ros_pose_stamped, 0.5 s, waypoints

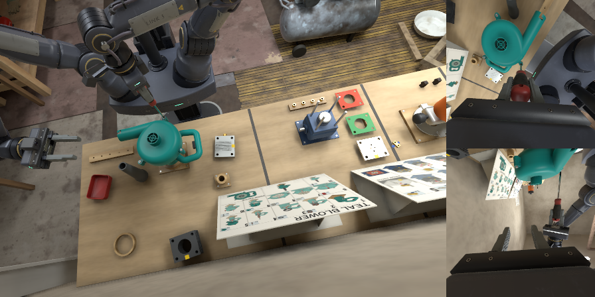R 405 -196 336, 18 98 -7, -98 18 -1, 45. L 281 29 343, 0 0 -100, -91 -42 0, 32. Base. Camera 714 242 888, -36 -3 -93, 19 98 -10
right_pose: {position: {x: 0.4053, y: -0.1960, z: 0.3360}, orientation: {x: -0.470, y: 0.560, z: 0.435, w: 0.526}}
right_gripper: {position: 0.0452}
left_pose: {position: {x: 0.2810, y: 0.0285, z: 0.3431}, orientation: {x: 0.843, y: -0.538, z: 0.000, w: 0.000}}
left_gripper: {position: 0.0316}
base: {forward: 0.0000, left: 0.0000, turn_left: 0.000}

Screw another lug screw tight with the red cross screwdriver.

right_pose: {position: {x: 0.4050, y: -0.1962, z: 0.3360}, orientation: {x: -0.470, y: 0.560, z: 0.435, w: 0.526}}
left_pose: {position: {x: 0.2809, y: 0.0297, z: 0.3510}, orientation: {x: 0.899, y: -0.438, z: 0.000, w: -0.001}}
left_gripper: {position: 0.0221}
base: {forward: 0.0002, left: 0.0002, turn_left: 0.000}
